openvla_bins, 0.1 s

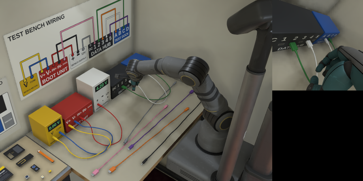R -6 -11 1506, -5 79 61, 21 -59 78, 4, tips 15 28 90, 15 51 91, 5 36 62. Base. Camera 995, 2 -80 -61

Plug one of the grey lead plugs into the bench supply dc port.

126 139 115 128 109 113 10 128 128 128 128 128 128 128 128 128 128 128 128
